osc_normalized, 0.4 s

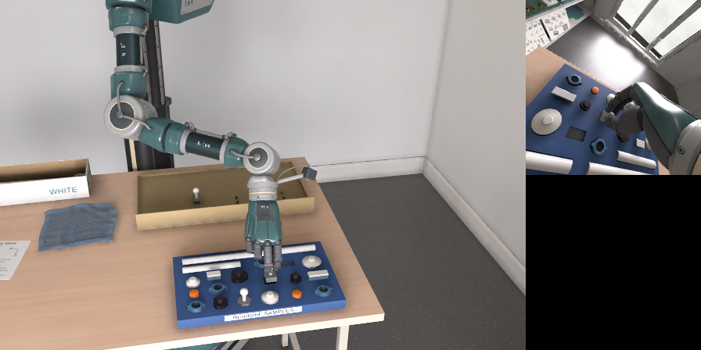R 543 -339 809, 0 1 -100, 56 -83 -1, 8, tips 15 35 124, 24 57 125, 6 60 126, -10 43 57, -22 42 51. Base. Camera 1059 -1209 1600, -46 74 -49, 85 52 0

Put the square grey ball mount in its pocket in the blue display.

[0.000, -0.011, -0.015, 0.008, 0.006, 0.028, 1.00, 0.000, 0.000, 0.000, 0.000, 0.000, 0.000, 0.000, 0.000, 0.000, 0.000, 0.000, 0.000, 0.000, 0.000, 0.000, 0.000, 0.000, 0.000]
